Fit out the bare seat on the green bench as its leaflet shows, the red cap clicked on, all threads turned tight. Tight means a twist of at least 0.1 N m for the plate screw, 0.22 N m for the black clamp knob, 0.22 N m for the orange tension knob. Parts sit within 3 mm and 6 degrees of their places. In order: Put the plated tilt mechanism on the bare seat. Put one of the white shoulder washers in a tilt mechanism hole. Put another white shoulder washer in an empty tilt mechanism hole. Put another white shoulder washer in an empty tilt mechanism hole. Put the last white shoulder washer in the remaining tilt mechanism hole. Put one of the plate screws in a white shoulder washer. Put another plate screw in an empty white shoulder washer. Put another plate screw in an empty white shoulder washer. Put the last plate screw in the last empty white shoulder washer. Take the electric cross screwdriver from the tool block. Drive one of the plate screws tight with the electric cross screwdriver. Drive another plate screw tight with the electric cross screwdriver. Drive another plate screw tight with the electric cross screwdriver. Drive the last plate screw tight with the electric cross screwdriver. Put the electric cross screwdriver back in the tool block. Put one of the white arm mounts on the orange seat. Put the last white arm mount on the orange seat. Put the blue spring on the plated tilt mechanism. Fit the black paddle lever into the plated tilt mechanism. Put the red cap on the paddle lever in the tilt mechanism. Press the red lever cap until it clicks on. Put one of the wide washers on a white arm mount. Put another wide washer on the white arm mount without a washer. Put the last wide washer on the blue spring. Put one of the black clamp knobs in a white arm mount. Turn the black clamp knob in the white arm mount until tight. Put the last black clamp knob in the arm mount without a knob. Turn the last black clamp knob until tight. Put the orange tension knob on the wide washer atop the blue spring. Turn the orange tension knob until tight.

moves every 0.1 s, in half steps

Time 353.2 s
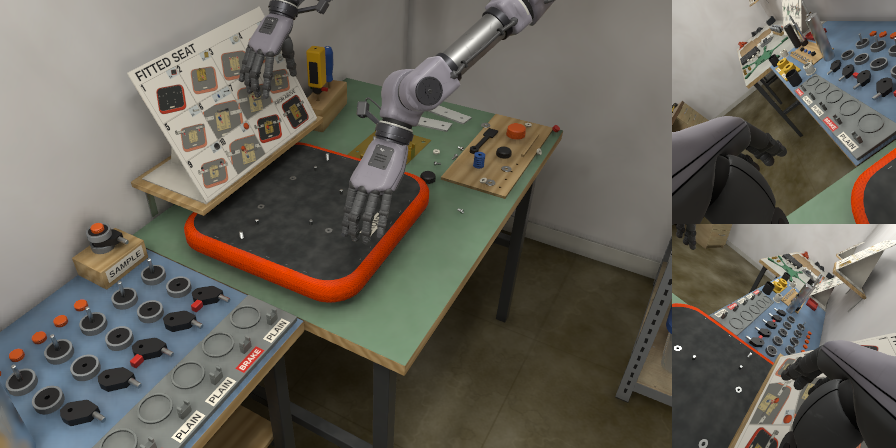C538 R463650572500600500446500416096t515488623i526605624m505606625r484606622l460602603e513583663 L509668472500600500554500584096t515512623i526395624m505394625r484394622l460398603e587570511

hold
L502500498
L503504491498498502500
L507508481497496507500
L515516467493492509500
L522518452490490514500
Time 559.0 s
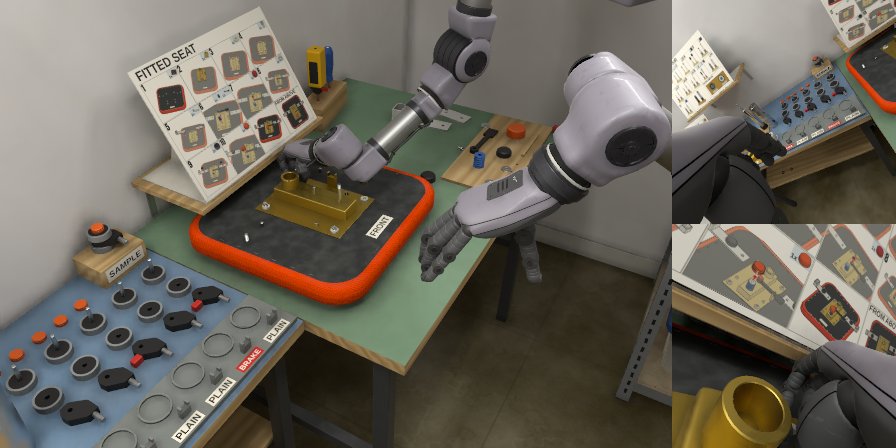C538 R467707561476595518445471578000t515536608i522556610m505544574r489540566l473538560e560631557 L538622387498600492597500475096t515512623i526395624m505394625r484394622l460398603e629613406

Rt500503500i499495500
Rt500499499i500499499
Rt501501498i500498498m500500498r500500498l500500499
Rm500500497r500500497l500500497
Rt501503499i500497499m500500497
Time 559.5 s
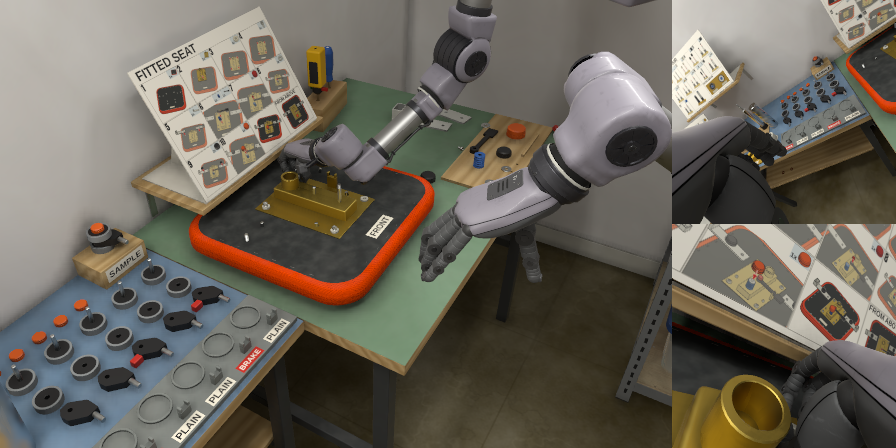C538 R467708561476595519445470578000t516537608i521553609m505544572r489540564l473538558e560631557 L538622387498600492597500475096t515512623i526395624m505394625r484394622l460398603e629613406

Rm500500497r500500497
Rt500502500m500500497l500501498
Rr500501498
hold
hold
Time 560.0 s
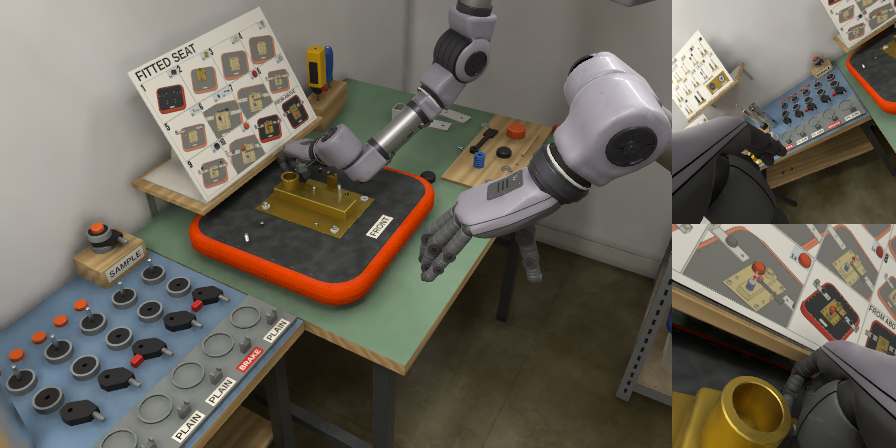C538 R467707561475595519445470578000t516538608i521552609m505544568r488541561l473539555e560631557 L538622387498600492597500475096t515512623i526395624m505394625r484394622l460398603e629613406

R500496500
R500492500
R500486500t500502499i500498499
R500476500
R500462500
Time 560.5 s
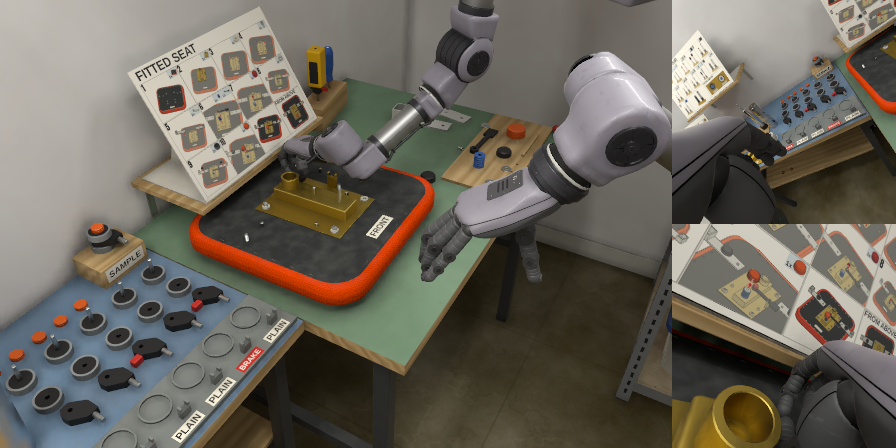C538 R467704561476595519445470578000t515538607i521552609m505544568r488541561l473539555e562631557 L538622387498600492597500475096t515512623i526395624m505394625r484394622l460398603e629613406

R508448501500496498500
R525436502497492496500
R549442502495486493500
R574468503494478489500
R590496505492470487500
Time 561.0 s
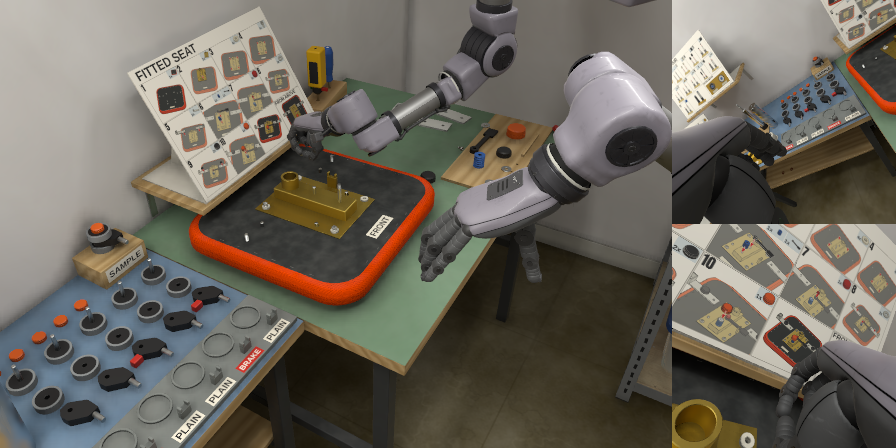C538 R477691561479597513435476572000t515539607i521552609m505544568r488541561l473539555e578631564 L538622387498600492597500475096t515512623i526395624m505394625r484394622l460398603e629613406

R596512506491468485500
R594522504493470485500
R591528500495470485500
R587532501495470485500
R576532503496474487500
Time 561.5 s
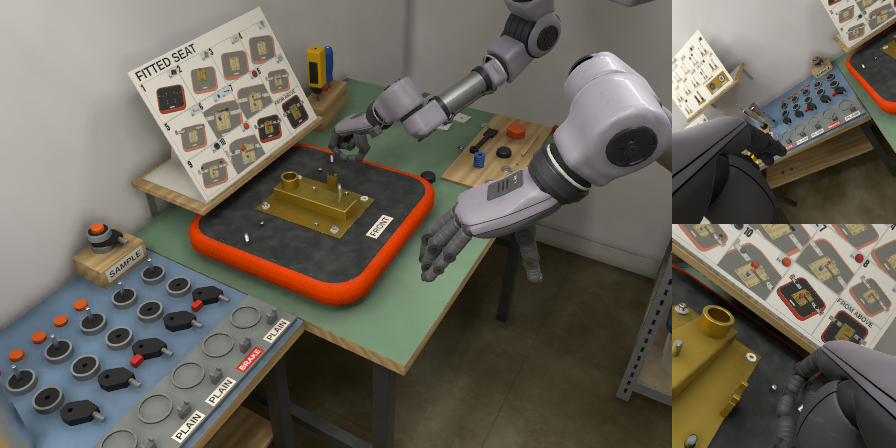C538 R503697561491600503415491552000t515539607i521552609m505544568r488541561l473539555e601625573 L538622387498600492597500475096t515512623i526395624m505394625r484394622l460398603e629613406

R557528502496480490500
R537522502497488492500
R518516501
R508510501500498498500
R506506499
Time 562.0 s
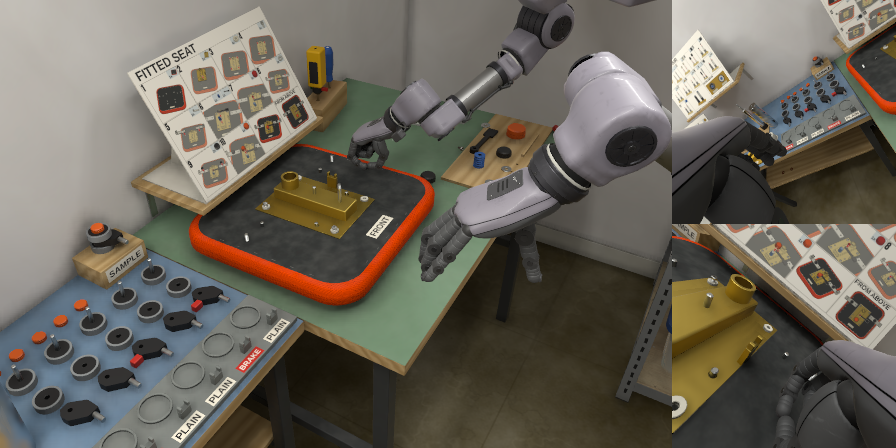C538 R512702561496600500410497543000t515539607i521552609m505544568r488541561l473539555e607622576 L538622387498600492597500475096t515512623i526395624m505394625r484394622l460398603e629613406

R504502499500498500500
Rt501500501
hold
hold
R498510502
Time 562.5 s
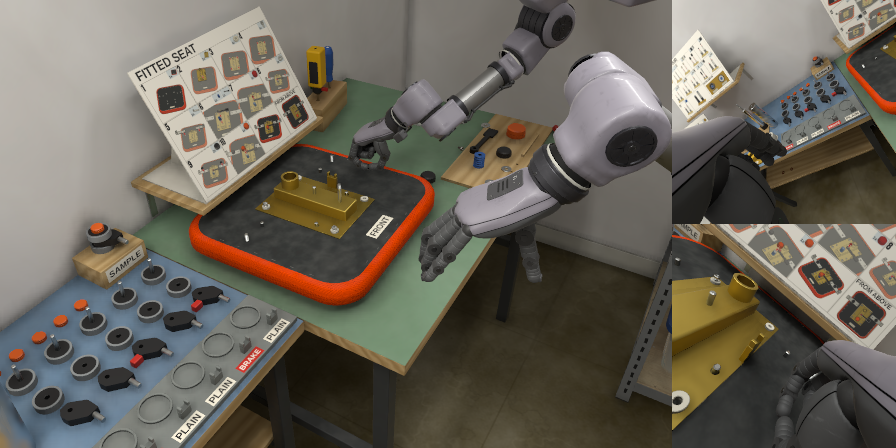C538 R513702561496600500409497542000t516538608i521552609m505544568r488541561l473539555e607622576 L538622387498600492597500475096t515512623i526395624m505394625r484394622l460398603e629613406

R498520502
R498520502
R500516500500500498500
R500510500
R500508500
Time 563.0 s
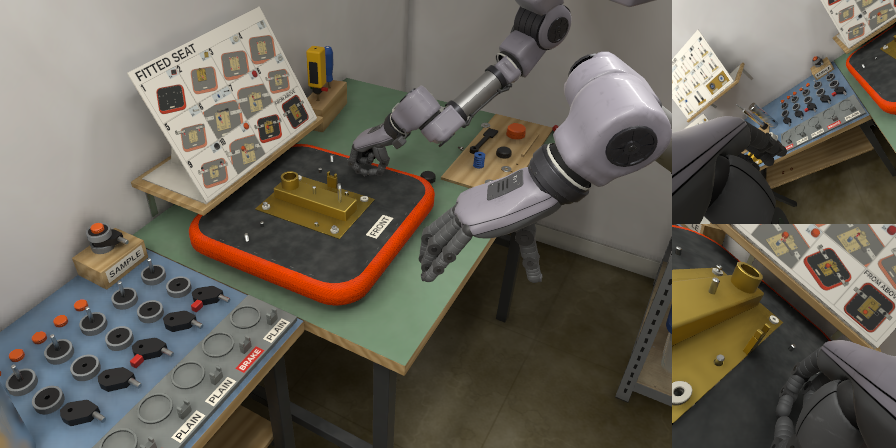C538 R512707562497600500409497542000t516538608i521552609m505544568r488541561l473539555e605623576 L538622387498600492597500475096t515512623i526395624m505394625r484394622l460398603e629613406

hold
hold
hold
Rt500501500
Rt499500500i500500499
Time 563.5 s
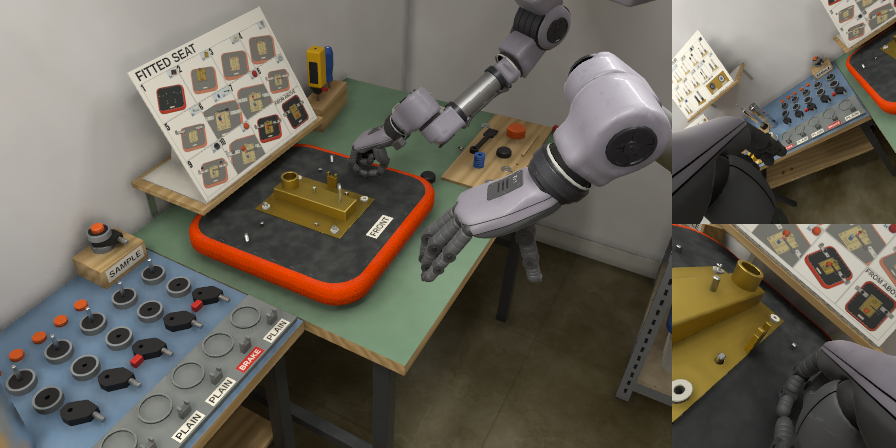C538 R512707562497600500409497542000t516538608i521551609m505544568r488541561l473539555e605623576 L538622387498600492597500475096t515512623i526395624m505394625r484394622l460398603e629613406

Rt500499500i500501500
hold
Rt500498500i500501500
Rt500497500i500505500m500500501r500500501l500500501
Rt500493500i501508500m500500503r500499503l500499502
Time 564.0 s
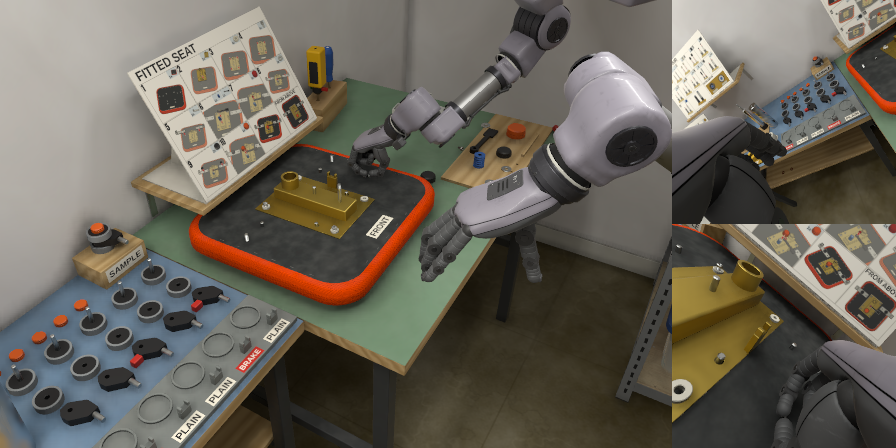C538 R512707562497600500409497542000t516536608i521554609m505544569r488541561l473539555e605623576 L538622387498600492597500475096t515512623i526395624m505394625r484394622l460398603e629613406

Rt500492501i501510501m500500504r500499504l500499503
Rt500495500m500500504l500499503
Rm500500503r500500502
hold
hold
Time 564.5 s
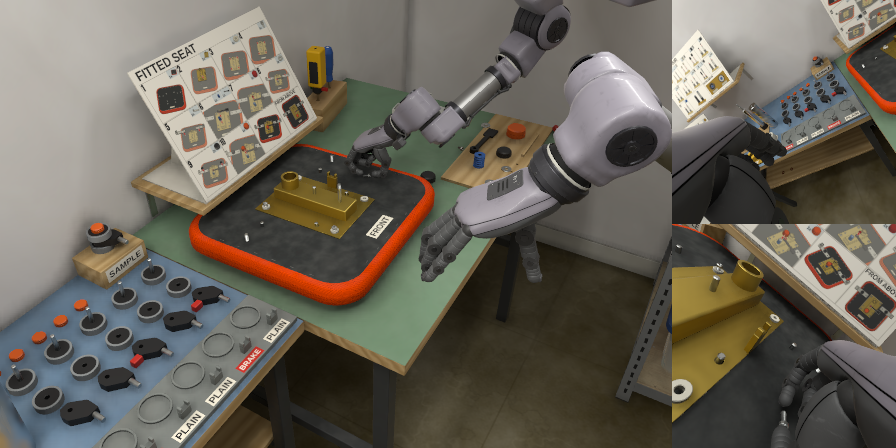C538 R512707562497600500409497542009t516529608i522564610m505543574r489540566l473537559e605623576 L538622387498600492597500475096t515512623i526395624m505394625r484394622l460398603e629613406

R498498500502500500500
R498490500502498500500
R498488500504492499500
R500492502508486499500
R498496500510480500500
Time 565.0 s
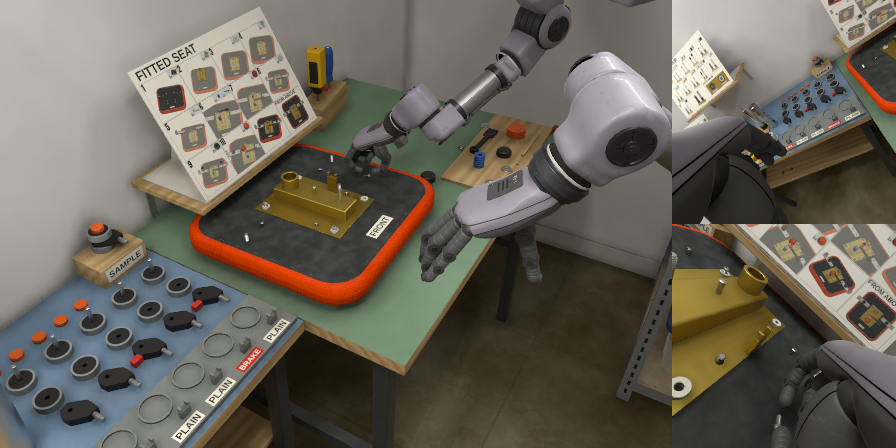C538 R512705562498600505406496535009t516529608i522564610m505543574r489540566l473537559e605623576 L538622387498600492597500475096t515512623i526395624m505394625r484394622l460398603e629613406

R496498501510476500500
R496498503512474500500
R496498503513472502500
R498498502513474502500
R499498504513474502500
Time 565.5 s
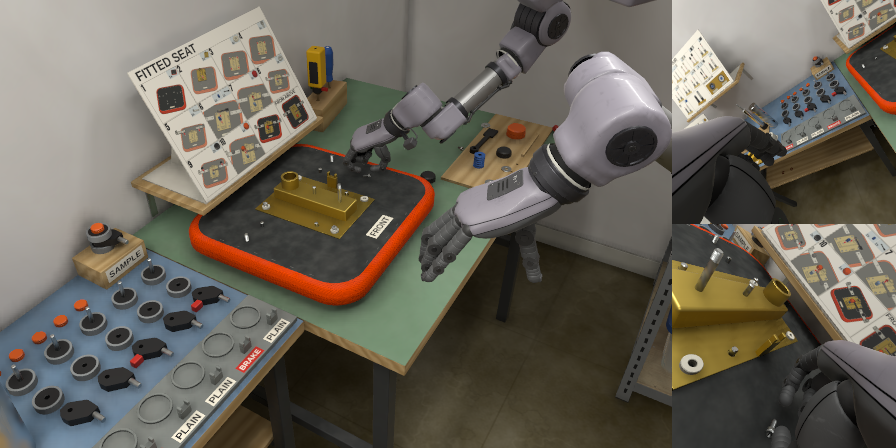C538 R511705563494599515401493511009t516529608i522564610m505543574r489540566l473537559e606622579 L538622387498600492597500475096t515512623i526395624m505394625r484394622l460398603e629613406

R498498502513474502500
R498498502513474504500
R498498502511474504500
R498498502511474504500
R498498502511474504500
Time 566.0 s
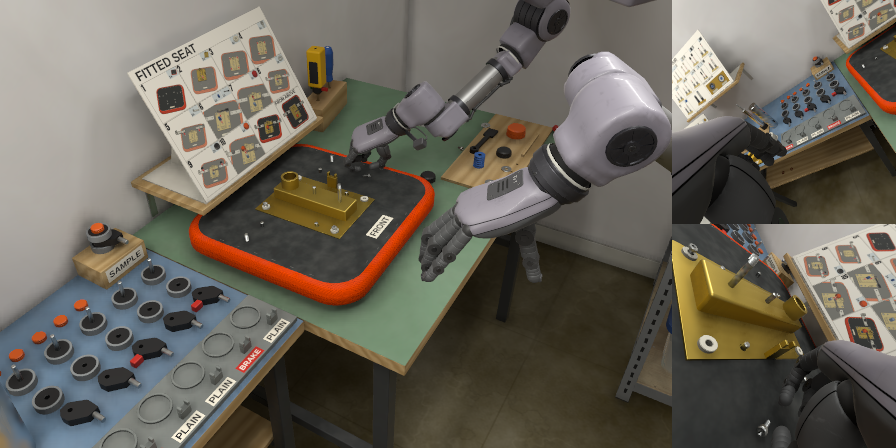C538 R510704564486596524402490485009t516529608i522564610m505543574r489540566l473537559e606621582 L538622387498600492597500475096t515512623i526395624m505394625r484394622l460398603e629613406

R498498502511476504500
R498498502507482505500
R498498502505488503500
R500500502502494502500
R500500500500496502500
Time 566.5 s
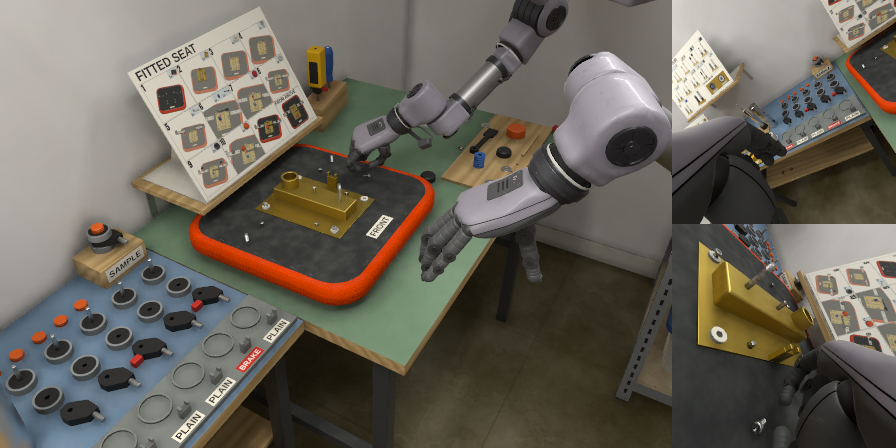C538 R510704564480594527405488472009t516529608i522564610m505543574r489540566l473537559e606620586 L538622387498600492597500475096t515512623i526395624m505394625r484394622l460398603e629613406

hold
hold
hold
hold
R500500500507496503500t500502500i500499500
R502502500511490506500t500504499i500497499m500500498r500500499l500500499
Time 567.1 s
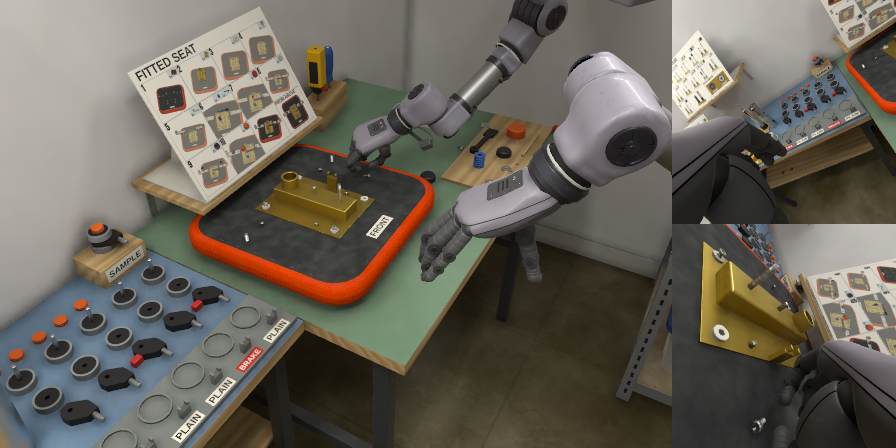C538 R510704564477593530406487469008t516530608i522563610m505543574r489540566l473537559e606620586 L538622387498600492597500475096t515512623i526395624m505394625r484394622l460398603e629613406

R504504497514486510500t500502500i500498500m500500501r500500501l500500501
R506504497517484513500t500501500i500499499m500500501r500499500l500500501
R506504497517482513500t500501500i500499499m500500498r500500498l500501499
R506506497517482513500t500499500i500500501m500501500r500500501l500501500
R504506499517484515500i500500501m500500501r500500501
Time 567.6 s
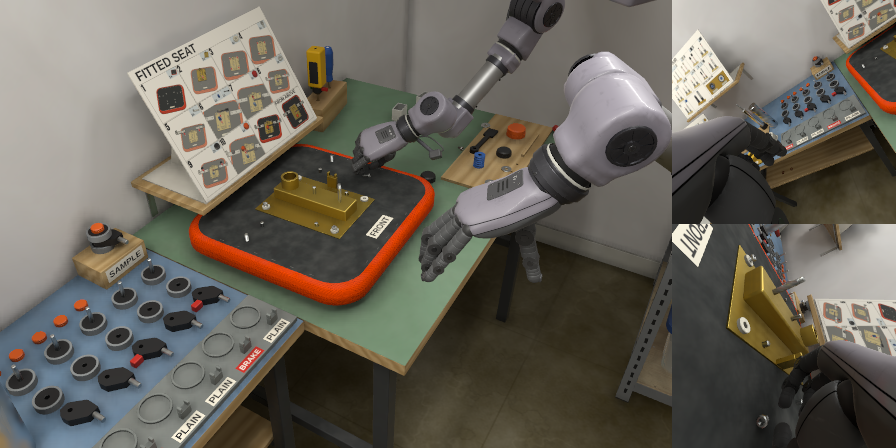C538 R510704564461584539414482453006t516532608i522561610m505544573r489540565l473538559e605619589 L538622387498600492597500475096t515512623i526395624m505394625r484394622l460398603e629613406

R504506499517484515500t500499501m500500502l500499501
R506506499515484516500
R506506497513484516500
R506506499513484516500
R504504499513484516500
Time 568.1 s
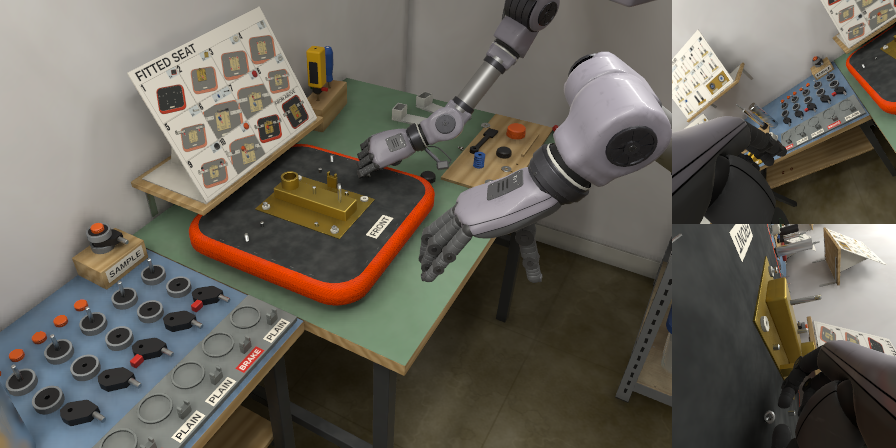C538 R511705564443570543425478438006t516531609i522561610m505544575r489540566l473537560e603619591 L538622387498600492597500475096t515512623i526395624m505394625r484394622l460398603e629613406

R504504499513484516500
R504506499509486515500
R502514500506492509500
R500518500503496506500
R500512498
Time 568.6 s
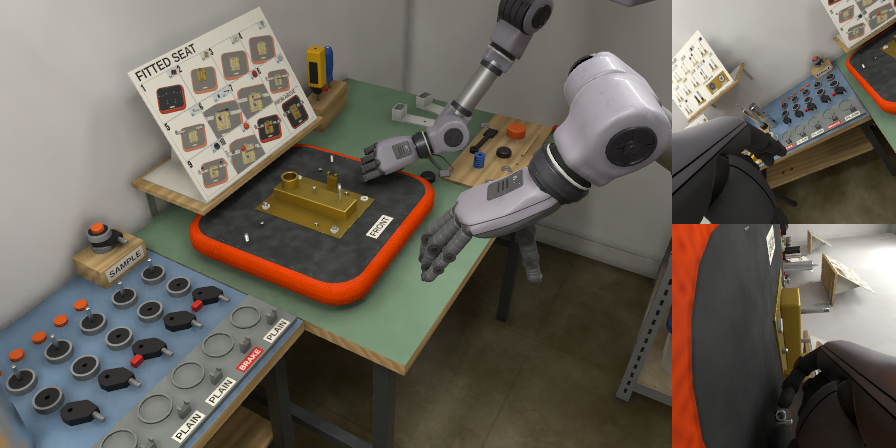C538 R511708564433561542433475430006t515532608i522561610m505544575r489540566l473537560e600620591 L538622387498600492597500475096t515512623i526395624m505394625r484394622l460398603e629613406

hold
R500504500
hold
Rt502501500i500498500
Rt502505500i500495500
hold
Ri499495500
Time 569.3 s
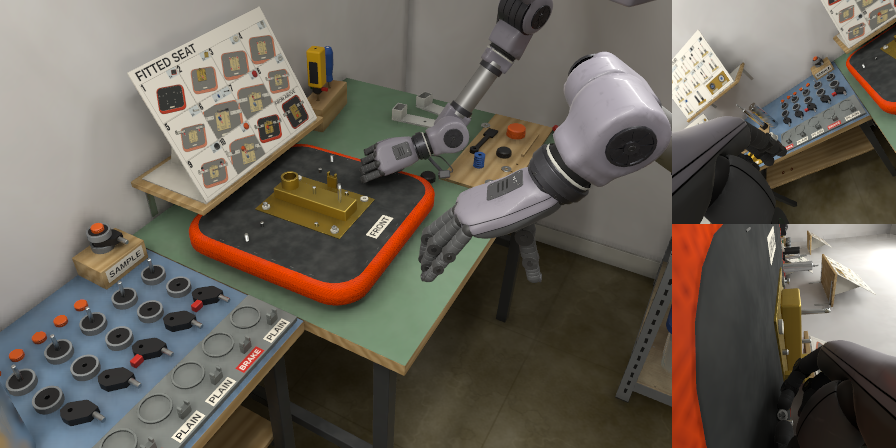C538 R511708563433561542433475430000t515536608i522558610m505544575r489540566l473537560e599620591 L538622387498600492597500475096t515512623i526395624m505394625r484394622l460398603e629613406

Rt501498500i500497500
Rt501498500i500499499m500500499r500500499l500500499
Rm500500498
Rt500501500i500499499r500500498
Rl500501499
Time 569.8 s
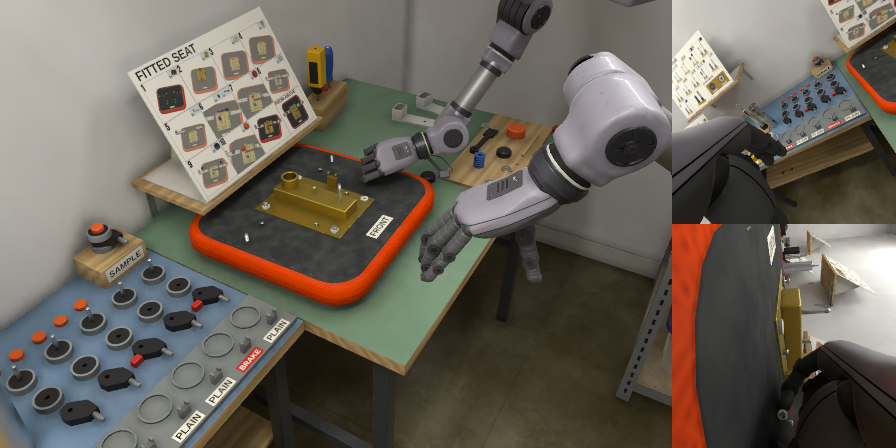C538 R511708563433561542433475430001t515535608i522558609m505544573r489540565l473537559e599620591 L538622387498600492597500475096t515512623i526395624m505394625r484394622l460398603e629613406

hold
hold
R502502502
hold
R502500502
R502498502
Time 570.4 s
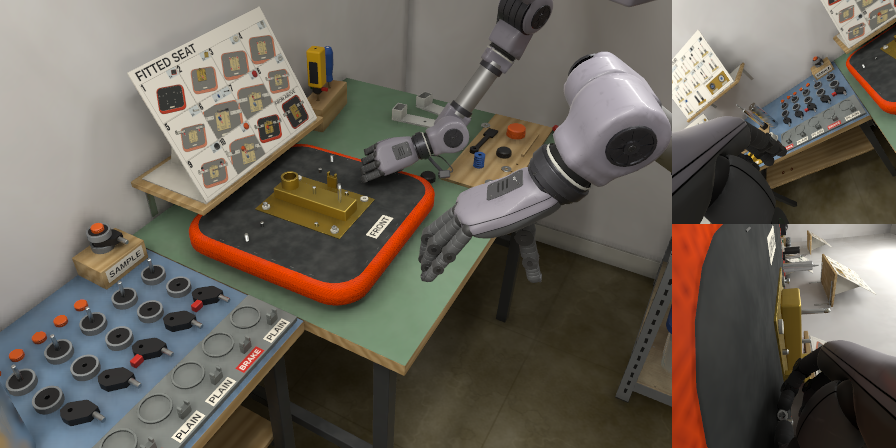C538 R511708563433562542433475430001t515535608i522558609m505544573r489540564l473538558e599620591 L538622387498600492597500475096t515512623i526395624m505394625r484394622l460398603e629613406

R500496502m500500499
hold
R500494500i500499500
R500494500
hold
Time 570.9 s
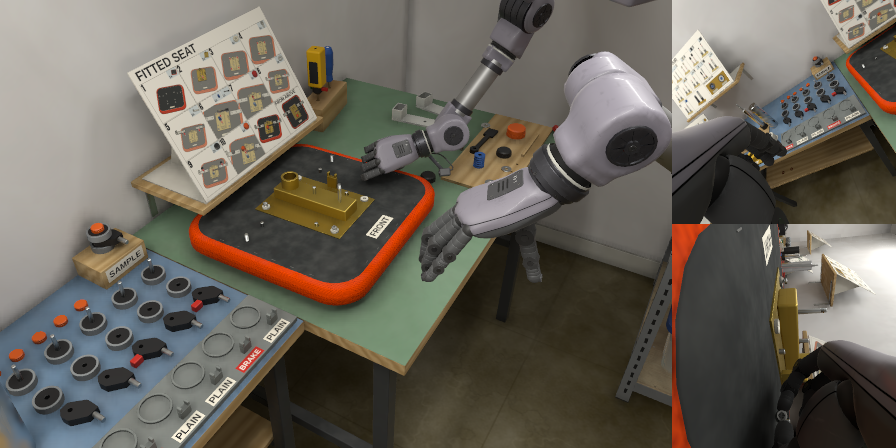C538 R511707564433562542433475430001t515535608i522558610m505544572r489540564l473538558e600620592 L538622387498600492597500475096t515512623i526395624m505394625r484394622l460398603e629613406

hold
hold
R500486500
R500472500500502498500
R494466499497508494500
R486466498494516491500
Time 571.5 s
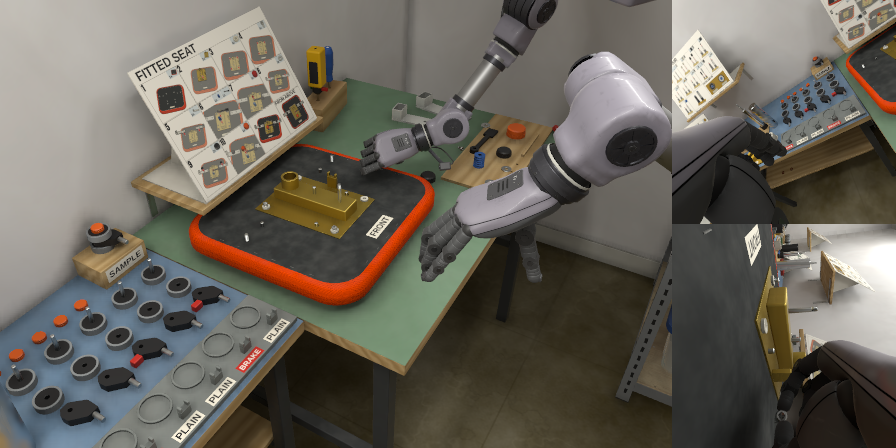C538 R511702564436563543430476432001t515535608i522557610m505544572r489540564l473538558e603618593 L538622387498600492597500475096t515512623i526395624m505394625r484394622l460398603e629613406

R479468498492522489500
R479476498490526488500
R477480498487528486500
R477484496485528486500
R475488498486530488500
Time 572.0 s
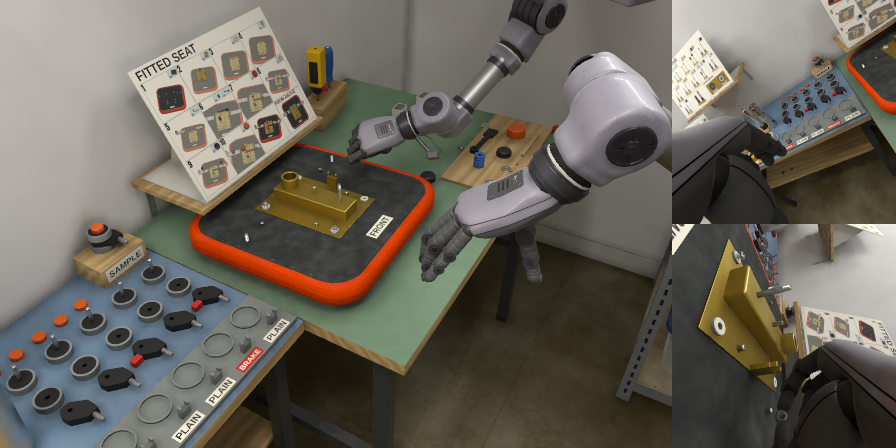C538 R506696563455575548414479453001t515535608i522557610m505544572r489540564l473538558e606620586 L538622387498600492597500475096t515512623i526395624m505394625r484394622l460398603e629613406

R478490500486530488500
R477490498486530488500
R478490500484530491500
R476492500484530491500
R476494500484530493500
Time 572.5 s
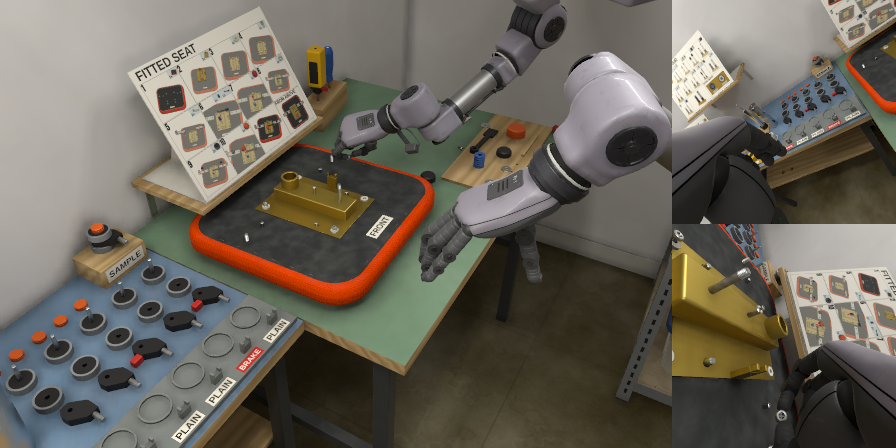C538 R501694564476586545403483481001t515535608i522557610m505544572r489540564l473538558e603624577 L538622387498600492597500475096t515512623i526395624m505394625r484394622l460398603e629613406

R478494500483530493500
R478494500481532493500
R478496502481532495500
R478498500481530497500
R478498502481530497500
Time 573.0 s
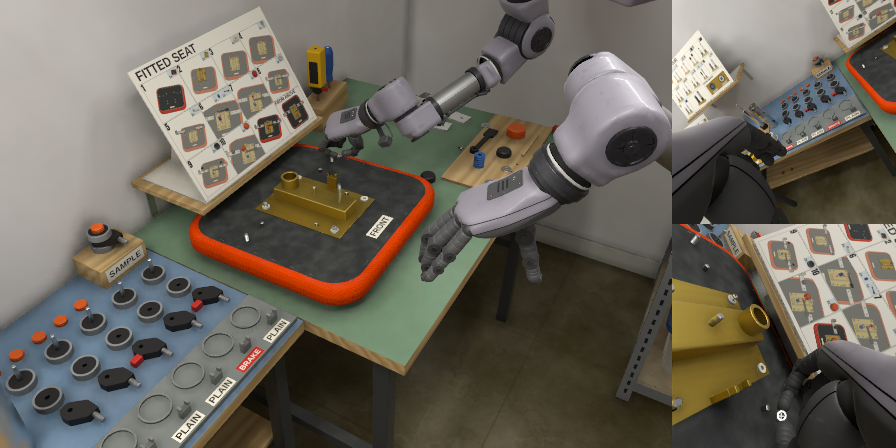C538 R495694563492594533401488511001t515535608i522557610m505544572r489540564l473538558e596627573 L538622387498600492597500475096t515512623i526395624m505394625r484394622l460398603e629613406

R478496502482530499500
R478496502480530501500
R480500501480530501500
R480502503482530501500
R480500501480532503500
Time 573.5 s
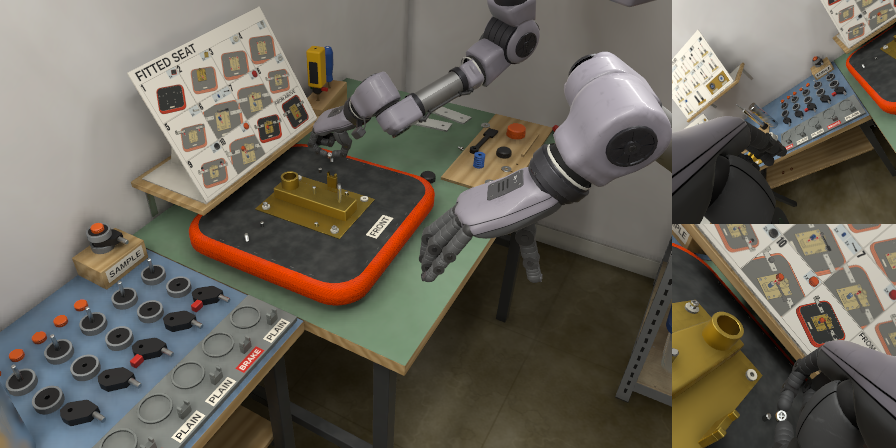C538 R490693563498599516409492540001t515535608i522557610m505544572r489540564l473538558e588629573 L538622387498600492597500475096t515512623i526395624m505394625r484394622l460398603e629613406

R482502501481532505500
R480502503481532505500
R480502503483530507500
R480504503483532509500
R484506501483532509500
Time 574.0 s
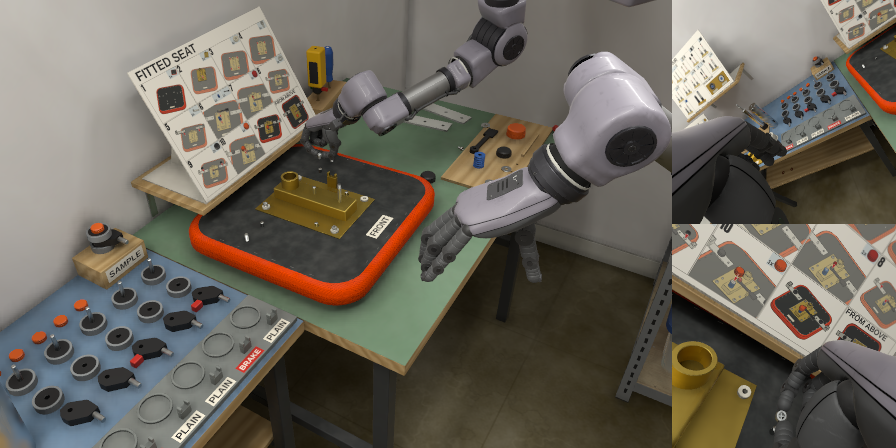C538 R484694563494600499425496566001t515535608i522557610m505544572r489540564l473538558e582630573 L538622387498600492597500475096t515512623i526395624m505394625r484394622l460398603e629613406

R484506501484532511500
R482506501484532513500
R482508501484532513500
R484510501484532513500
R484510501486532515500
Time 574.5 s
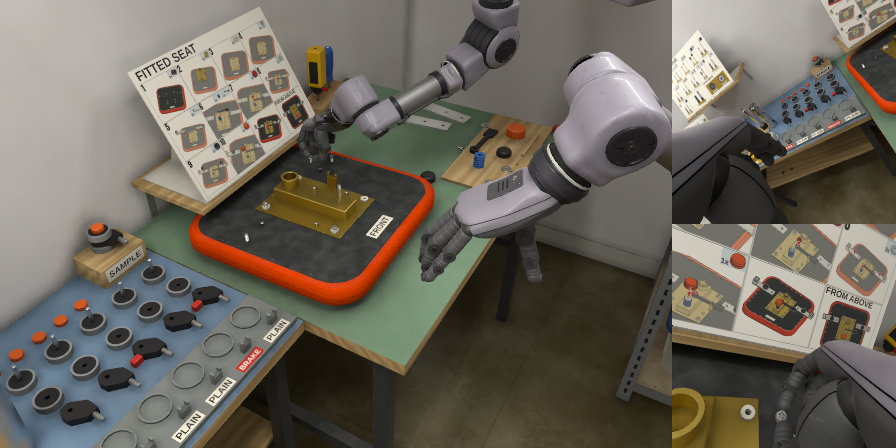C538 R479696563481597487449501586001t515535608i522557610m505544572r489540564l473538558e578631571 L538622387498600492597500475096t515512623i526395624m505394625r484394622l460398603e629613406

R484512499489532516500
R486516498489532516500
R487518498490528514500
R488520500492524514500
R492520499493518509500
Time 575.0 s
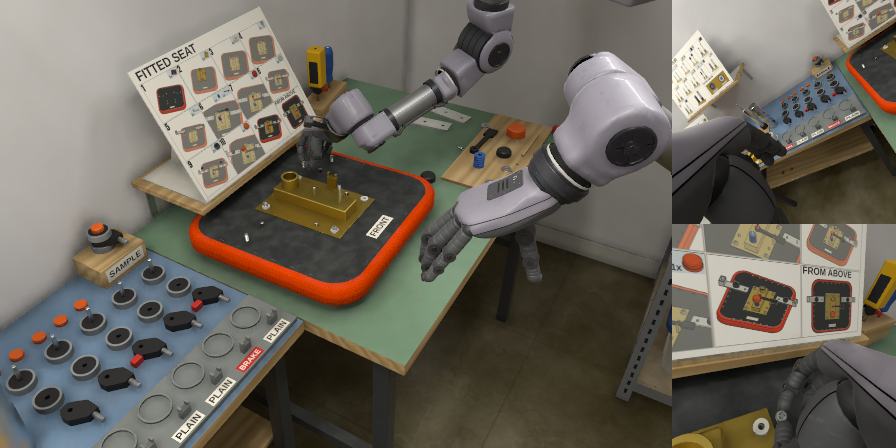C538 R475700563463592486473504596001t515535608i522557610m505544572r489540564l473538558e574631567 L538622387498600492597500475096t515512623i526395624m505394625r484394622l460398603e629613406

R494518499497512507500
R498512500
R498508500498502502500
hold
hold
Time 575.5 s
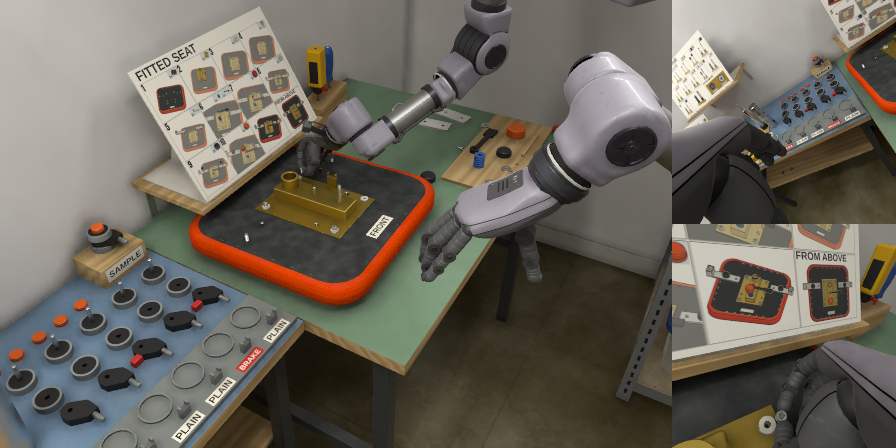C538 R474703563459590486479506598001t515535608i522557610m505544572r489540564l473538558e572631566 L538622387498600492597500475096t515512623i526395624m505394625r484394622l460398603e629613406

hold
hold
R489506498
R479510494
R483512495
R494512499
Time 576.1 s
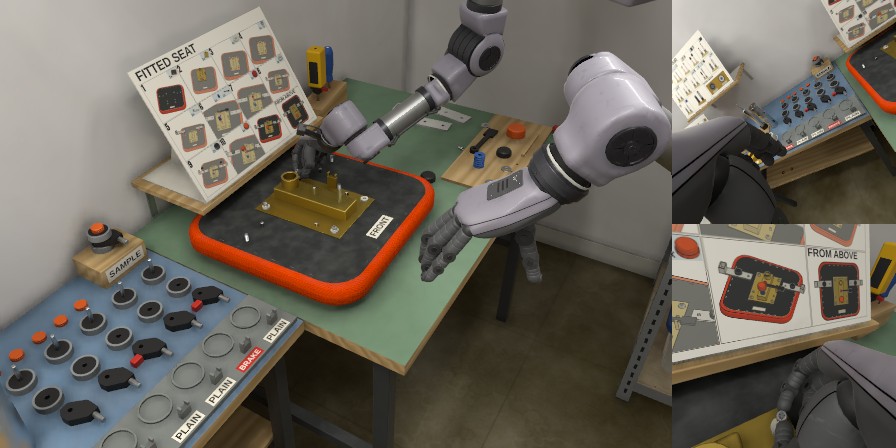C538 R471705562459590486479506598001t515535608i522557610m505544572r489540564l473538558e569632565 L538622387498600491597500475096t515512623i526395624m505394625r484394622l460398603e629613406

R502514500
R500514500
R500508498i500499500
hold
R500502500
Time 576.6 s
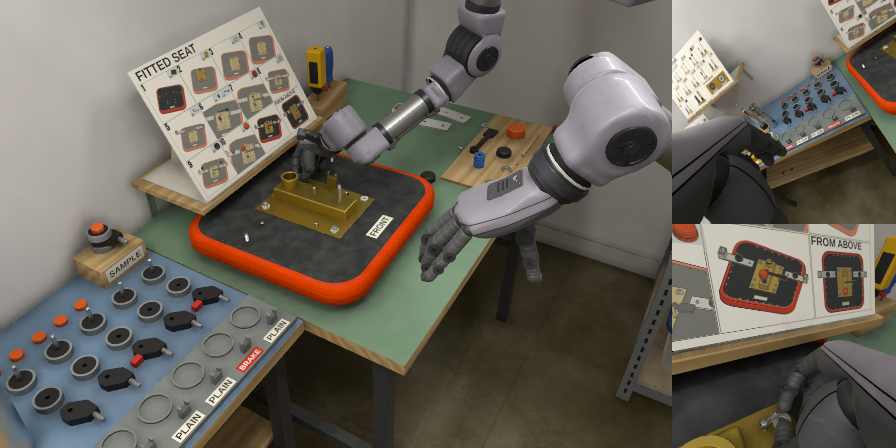C538 R471708562459590486479506598000t515536608i522556609m505544572r489540564l473538558e568632564 L538622387498600492597500475096t515512623i526395624m505394625r484394622l460398603e629613406

hold
Ri500499500
hold
Rt500499501i500501500m500500501
Rt500496501i500505500m500500502r500500501l500500501
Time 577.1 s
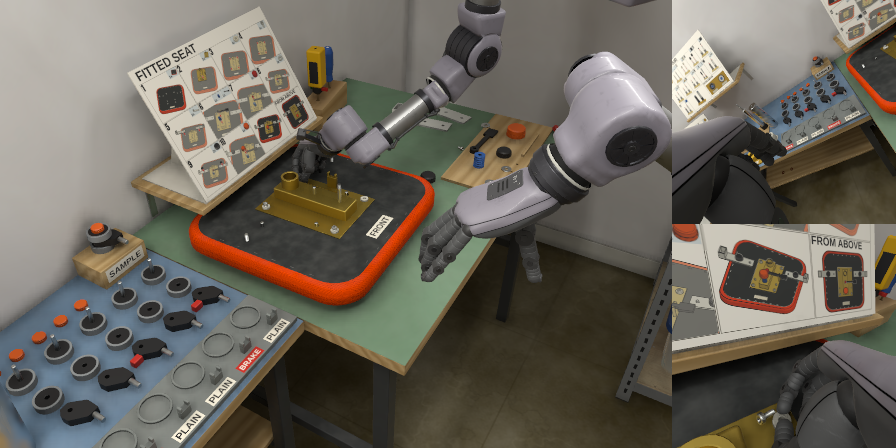C538 R471708562460590486479506598000t516536607i522556609m505544572r489540564l473538558e568632564 L538622387498600492597500475096t515512623i526395624m505394625r484394622l460398603e629613406

Rt500495501i501507500r500500502
Rt500495501m500500502l500499501
Rt499495501m500500501
hold
Rt500499500
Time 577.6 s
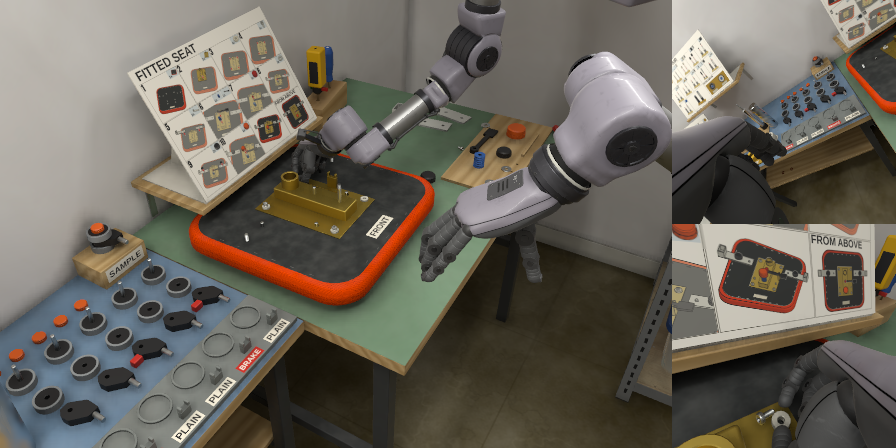C538 R471708562460590486479506598009t515529609i522562609m505544574r489540566l473537559e568632564 L538622387498600492597500475096t515512623i526395624m505394625r484394622l460398603e629613406

hold
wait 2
R500496498500498500500t500502500i500499500
R499492494498494500500m500500499r500500499
R497494492496490503500t500501500m500500499r500501500
R495498495496488503500m500500501r500500501
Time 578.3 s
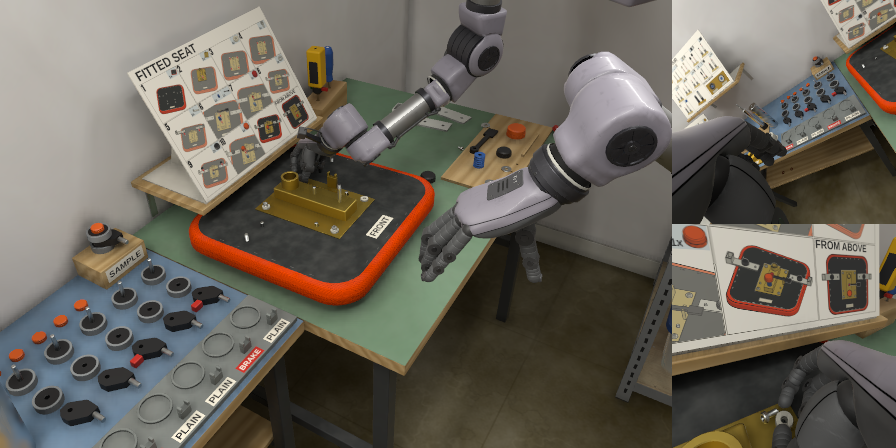C538 R470707561459590483475507596006t515532608i522562609m505544574r489540565l473537559e569632565 L538622387498600492597500475096t515512623i526395624m505394625r484394622l460398603e629613406

R493498495494486503500m500500501r500500501
R491496495495486505500
R493498495495486505500
R493500493494488503500
R491502495496488503500
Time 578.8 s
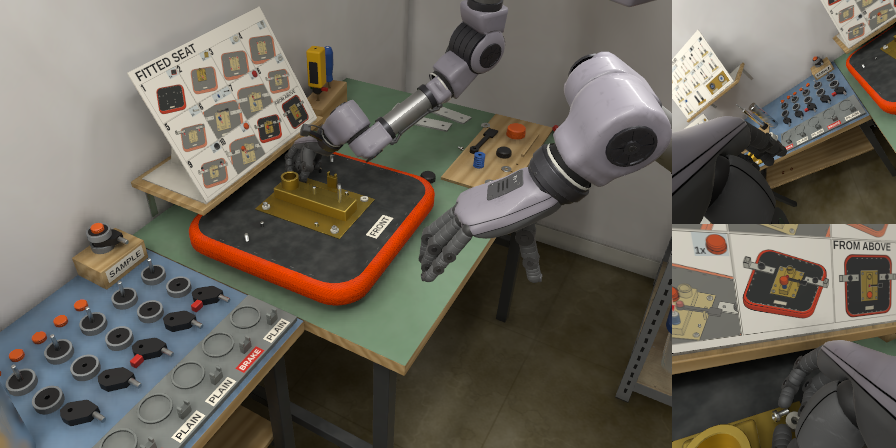C538 R468706559459588474463510592006t515531608i522562609m505544575r489540566l473537559e570631568 L538622387498600492597500475096t515512623i526395624m505394625r484394622l460398603e629613406

R491504497496490503500
R492508501
R494512503
R494512501
R496510501
